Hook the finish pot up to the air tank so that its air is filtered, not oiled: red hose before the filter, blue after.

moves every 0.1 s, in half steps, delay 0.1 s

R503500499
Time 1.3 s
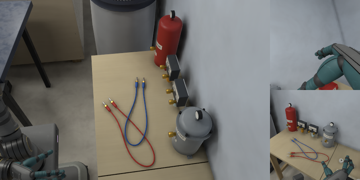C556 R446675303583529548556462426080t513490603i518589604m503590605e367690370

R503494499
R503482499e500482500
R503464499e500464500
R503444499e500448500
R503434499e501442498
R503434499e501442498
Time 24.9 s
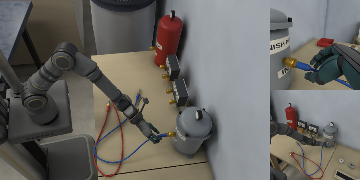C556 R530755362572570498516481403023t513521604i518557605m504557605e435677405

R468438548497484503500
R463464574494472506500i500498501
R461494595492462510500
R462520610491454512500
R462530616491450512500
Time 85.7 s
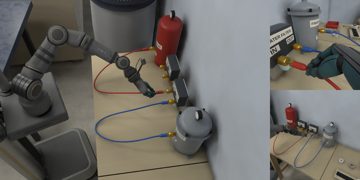C556 R526756419569571512515502401001t514531606i518546606m507544606e416696451

R542504507
R538504505
R536504507
R536504507
Rt502526489i498482492m497491496
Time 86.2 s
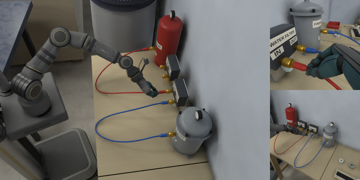C556 R530756419569571511515502401001t513531606i518545606m507544606e420698450

Rt502521492i498487495m497492497
Rt502515495i499492497m498494498
Rt503511497i500495498m500495499
R526510510
hold
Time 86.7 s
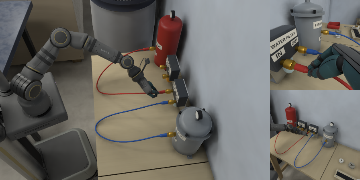C556 R531755419569571512515502401000t509532605i517542605m503543605e420698450

hold
R516512508t504511497m500496499
R508512507t504504499i500503501m500502500
R502512505t503491500i501517503m500514501
R501506504t503482500i501523501m500521500
R497488501t502481499i501524500m501521500
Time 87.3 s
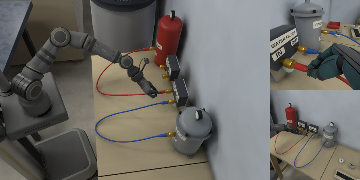C556 R530755420570571512515502401006t511529605i518546607m503548605e419697450

R489458496t501488499i500519497m501514499
R473426492i500507498m500505500
R465410491i499501499
R448402490i500497500
R429398489i500498500m500499500e420422480
